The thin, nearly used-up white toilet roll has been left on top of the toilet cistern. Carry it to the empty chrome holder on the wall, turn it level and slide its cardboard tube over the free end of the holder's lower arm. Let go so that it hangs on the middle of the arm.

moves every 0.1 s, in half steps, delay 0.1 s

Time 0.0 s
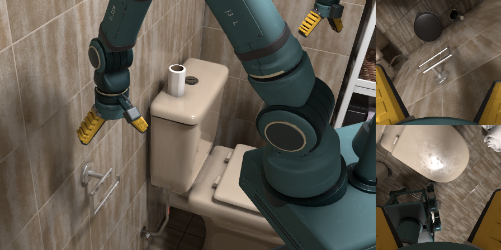C534 R612636590500600500590500543087e640539526 L471648459500600500410500457087e504529425

hold
L504502506498504499500
L507502517496510498500
L512504535494518499500
L519508552489528499500
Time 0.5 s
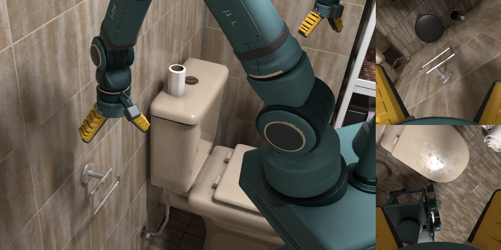C534 R612636590500600500590500543087e640539526 L472648462501600498407500462087e503529426

L526510569486540497500
L529512581484546496500
L532514588480548499500
L534514589479550501500
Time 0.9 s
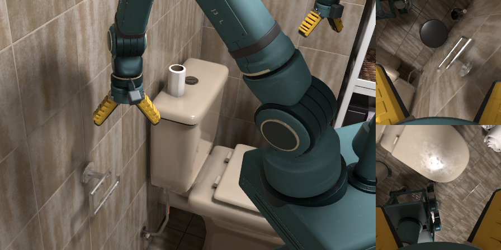C534 R612636590500600500590500543087e639539526 L478650477500599487400499492087e499533436

L533512590481552502500
L532512588483550503500
L534512589482550504500
L532512588483550507500
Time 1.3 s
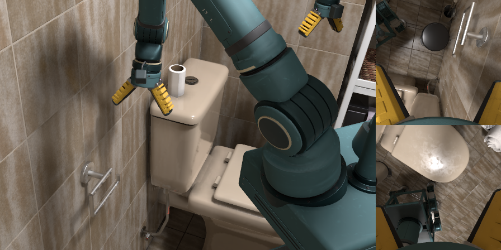C534 R612636590500600500590500543087e639539526 L485653497491596474405499530087e497540454

L533514590484552510500
L531514589483550512500
L531512589485550513500
L534512589487550513500
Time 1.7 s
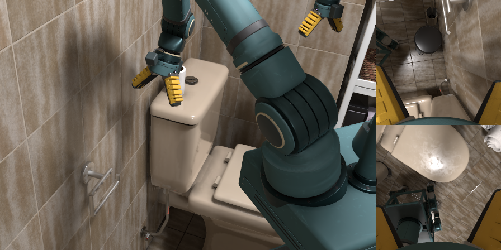C534 R612636590500600500590500543087e639539526 L492656517473591468423500564087e502548473

L533514590488550514500
L531514589492550516500
L531512589494550517500
L534512589493550519500e545540554
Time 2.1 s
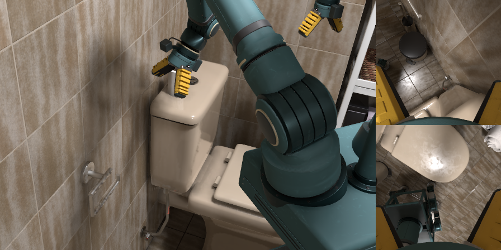C534 R612636590500600500590500543087e639539526 L499659536452584475452499588087e511557488

L533514590495552520500e546540550
L531514589497552519500
L533512590499552520500
L532512588500550518500
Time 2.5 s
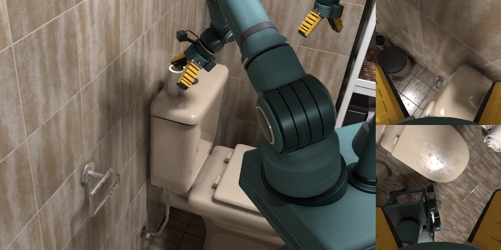C534 R612636590500600500590500543087e639539526 L507662559433574496494499600087e524567502

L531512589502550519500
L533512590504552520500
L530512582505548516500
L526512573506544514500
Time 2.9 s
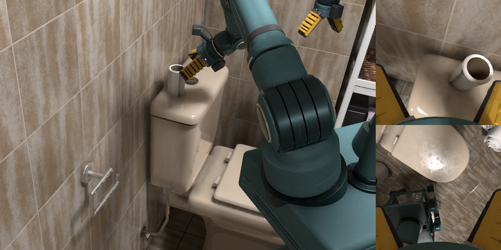C534 R612636590500600500590500543087e639539526 L513664576427565520526500596087e532572507

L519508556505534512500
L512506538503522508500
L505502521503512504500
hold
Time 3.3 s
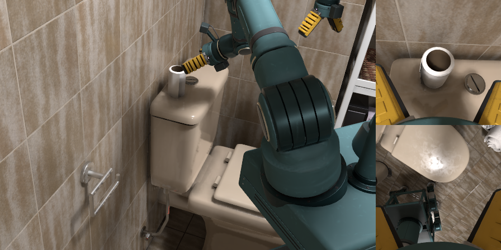C534 R612636590500600500590500543087e639539526 L517666587428559537546501589087e537577510

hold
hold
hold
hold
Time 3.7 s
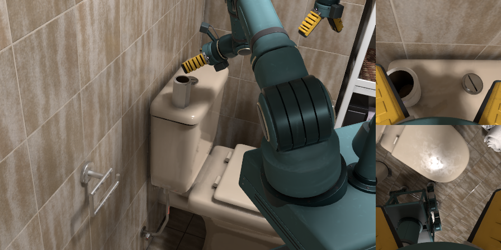C534 R612636590500600500591500543087e640539526 L517666587429559538548500588087e538578510

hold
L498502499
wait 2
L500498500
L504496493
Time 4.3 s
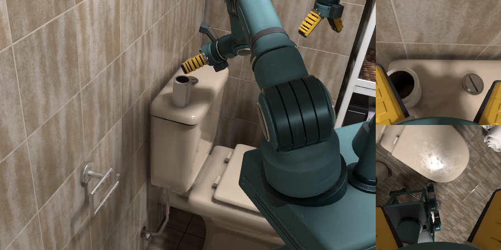C534 R612636590500600500590500543087e639539526 L517666587429559538548500588087e537578510

L507494486
L510500476
L509512464e494488495
L505530455
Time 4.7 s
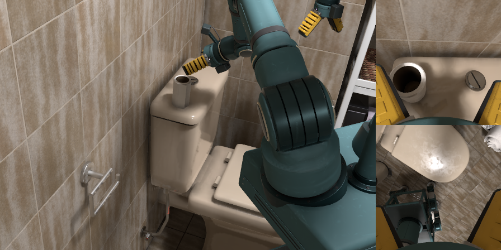C534 R612636590500600500590500543087e639539526 L518666583429559539548500588087e538575509

L498544454
L489552463
L482552478
L472550493
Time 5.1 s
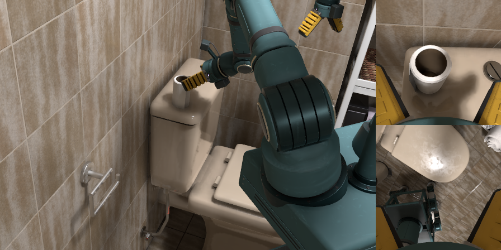C534 R612636590500600500590500543087e639539527 L517675574429559538548500588087e536577509

L468544506
L470532514
L475528514
L481518511
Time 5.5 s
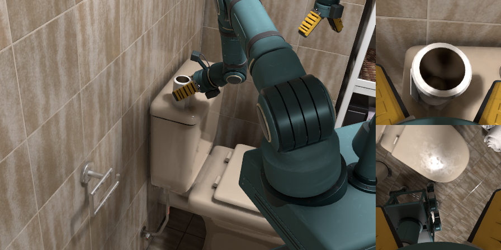C534 R612636590500600500590500543087e639539526 L511684576429559538547500588087e534584511

L487512507
L494506504
hold
hold
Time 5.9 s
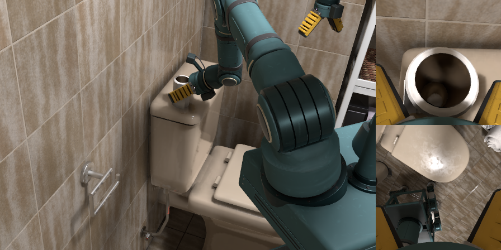C534 R612636590500600500590500543087e639539526 L508686577429559538547500588087e533588512

hold
hold
hold
L502498501
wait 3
L500500500500500500460
hold
hold
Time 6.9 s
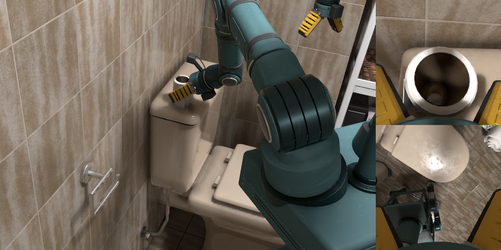C534 R612636590500600500590500543087e639539527 L509686577429559538548500588087e533588512

hold
hold
hold
hold
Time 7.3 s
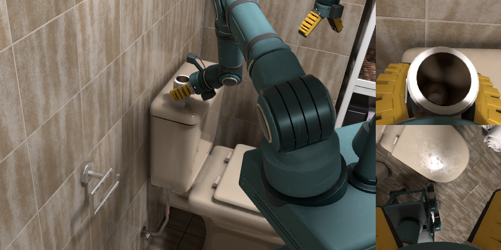C534 R612636590500600500590500543087e639539527 L509686577429559538548500588050e533588512

hold
L500498500
L503492499500500500495
L505482498
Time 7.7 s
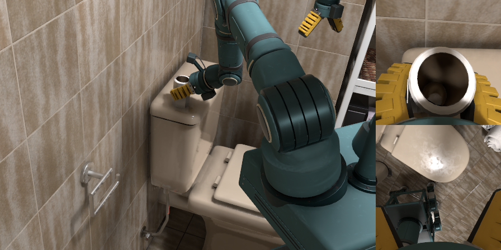C534 R612636590500600500590500543087e639539527 L509686577429559538548500588049e533588512

L508470497
L508464497
L509464496e496470491
L508466497
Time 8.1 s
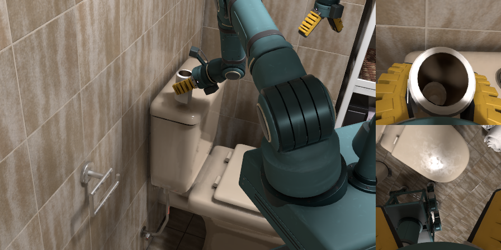C534 R612636590500600500590500543087e639539527 L511679576429559539548500588048e534582510

L505476498
L504488500500500500507
hold
hold
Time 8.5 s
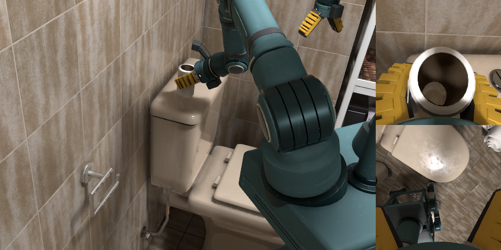C534 R612636590500600500590500543087e640539526 L512675576429559538548500588047e533578509

hold
L500498500
hold
hold
hold
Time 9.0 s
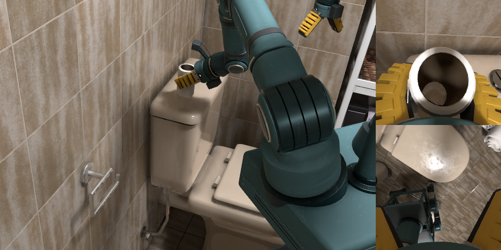C534 R612636590500600500590500543087e640539526 L512675576429559538548500588048e533578509

L496502491495500502500
L491504478487500504500
L483508462478500509500
L479512447469498513500
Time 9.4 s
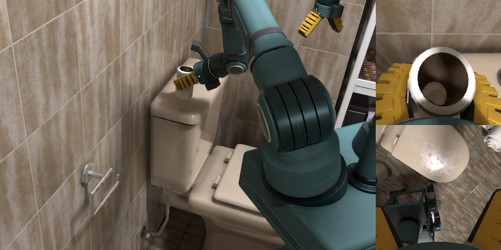C534 R612636590500600500590500543087e640539526 L510675573427560535548507588048e533577509

L473516433459498515500
L469520424453498519500
L463524421450496520500
L463528421450496520500
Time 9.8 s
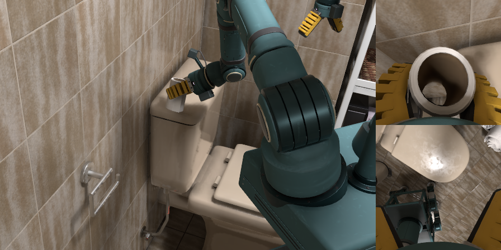C534 R612636590500600500590500543087e640539526 L504679558420558515544539581048e533577509

L464530424450498520500e492534507
L464532428453498519500
L462538429450498520500
L461542431450498520500
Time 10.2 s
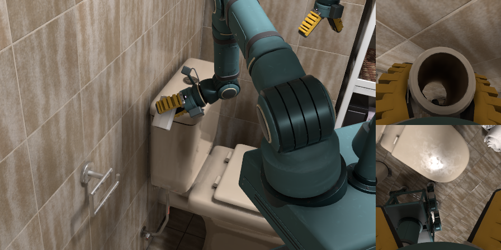C534 R612636590500600500590500543087e640539526 L496686542412548494535571561048e532584510

L462546434452498521500
L462548438452498521500
L462554443451498518500
L462556447453498519500
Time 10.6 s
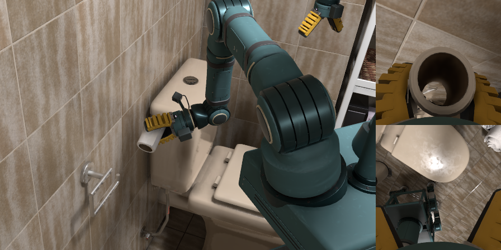C534 R612636590500600500590500543087e640539526 L488696527407529478522593529048e533599513

L462556456461498516500
L462554465467498512500
L465546476476500508500
L470536485487500504500
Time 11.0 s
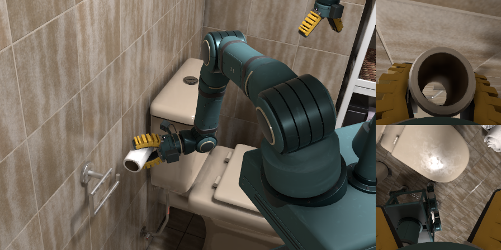C534 R612636590500600500590500543087e640539526 L480708518405511470511599501048e532619511

L479524494495500502500
L487514498
L494506499
hold
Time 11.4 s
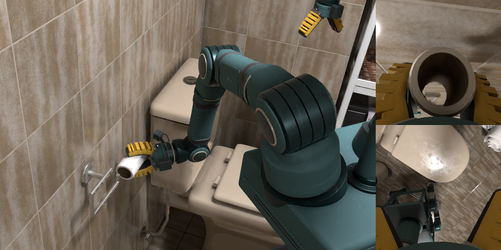C534 R612636590500600500590500543087e640539526 L475713517405509470510599497048e530627509

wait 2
L498498499
L496498496497500501500
L492498489
L488498483496500498500
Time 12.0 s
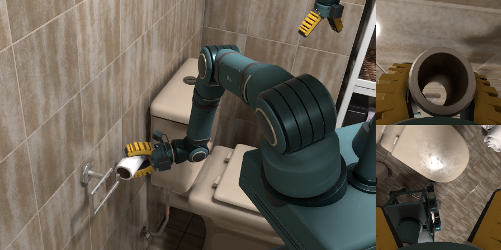C534 R612636590500600500590500543087e640539526 L475713517405508470510599497048e530627509

L488498479e486490497
L488498474498498499500e484494496
L489500472e484498496
L488500467e487496498
